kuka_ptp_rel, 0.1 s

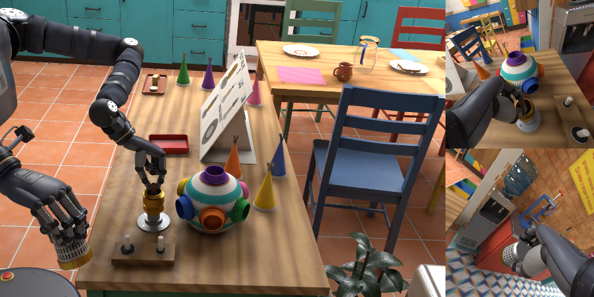R joints 126 102 -121 136 -142 64 -124, 462 -429 1073, 34 -18 -92, 91 -19 37, 41, tips 15 20 124, 20 76 125, 4 76 125, -12 71 122, -28 73 110. L joints 79 18 -99 107 32 -82 131, 532 -41 923, 17 -38 -91, -91 -42 0, 0, tips 15 -36 124, 17 -58 125, 6 -43 72, -10 -40 64, -21 -39 57. Torso joints 713. Base. Camera 742 -1024 1615, -3 87 -50, 99 8 7

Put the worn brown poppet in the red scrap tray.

R: PTP_REL {A1 0.10, A2 -0.02, A3 0.18, A4 -0.02, A5 0.27, A6 0.13, A7 -0.17}
R: GRIP(26.5)
L: PTP_REL {A1 1.81, A2 0.08, A3 0.55, A4 0.76, A5 1.98, A6 -0.67, A7 -0.20}
L: SET_middle({middle_x 0.0, middle_y 0.0, middle_z -1.2})
L: SET_ring({ring_x 0.0, ring_y 0.1, ring_z -1.2})
SET_torso({t1 -1.2})
